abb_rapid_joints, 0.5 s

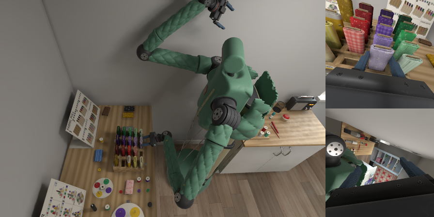R joints 94 -5 3 132 11 76 54, 112 -289 965, -82 -23 -52, -30 -60 74, 110. L joints 25 45 -80 124 -37 -85 95, 569 155 97, 92 15 -37, 16 -99 0, 55. Torso joints 901. Base. Camera 485 950 1462, -3 -65 -76, -99 -7 10
T_ROB_R: MoveAbsJ [94.0,-4.5,2.7,132.5,10.6,75.6,53.7], vmax, fine, tool0;
T_ROB_R: g_MoveTo 110.0;
T_ROB_L: MoveAbsJ [24.8,45.2,-79.7,123.7,-37.0,-84.6,94.5], vmax, fine, tool0;
T_ROB_L: g_MoveTo 54.8;
Set_torso [900.8];
Set_base [0.0,0.0,0.0];

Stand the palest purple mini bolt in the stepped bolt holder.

T_ROB_L: MoveAbsJ [24.2,44.9,-79.7,122.6,-37.3,-83.7,95.1], vmax, fine, tool0;
T_ROB_L: g_MoveTo 69.8;
Set_base [0.1,0.0,0.0];
